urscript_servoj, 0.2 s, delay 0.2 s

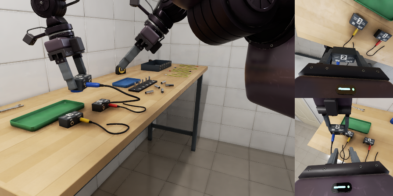R joints 106 -10 -88 88 -53 -5 -61, 386 315 209, 20 64 -74, 95 -30 0, 36. L joints -16 135 -7 98 -57 55 -4, 403 442 160, -13 -25 -96, 89 -46 0, 70. Torso joints 688. Camera -199 458 301, 89 -33 -31, -34 -94 1
servoj([1.8467, -0.1740, -1.5335, 1.5320, -0.9190, -0.0833, -1.0584]) # right
rq_move(171) # right
servoj([-0.2763, 2.3552, -0.1174, 1.7120, -0.9910, 0.9579, -0.0663]) # left
rq_move(93) # left
set_torso([0.688])

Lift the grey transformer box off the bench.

servoj([1.8471, -0.1751, -1.5336, 1.5317, -0.9192, -0.0841, -1.0578]) # right
servoj([-0.2927, 2.2888, 0.0694, 1.8135, -1.0044, 0.8769, 0.2572]) # left
rq_move(139) # left
